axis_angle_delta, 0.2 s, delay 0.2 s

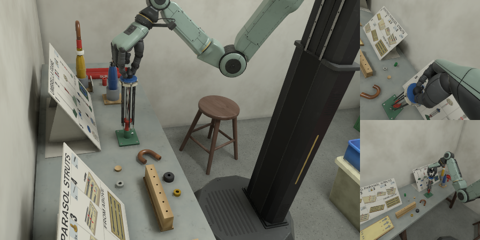R 619 -66 292, 0 2 -100, 90 44 1, 9, tips 14 35 149, 24 74 150, 9 54 84, -13 51 75. Base. Camera 759 895 757, -29 -78 -55, -96 27 12

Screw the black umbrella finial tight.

position: 0.0 0.0 0.0; rotation: -0.79 0.44 -0.44 0.1; gripper: 1.5; thumb: 0.6 -0.4 0.0; index: -0.3 0.5 0.0; middle: 0.0 0.0 -0.1; ring: 0.0 0.0 -0.1
base: 0.0 0.0 0.0
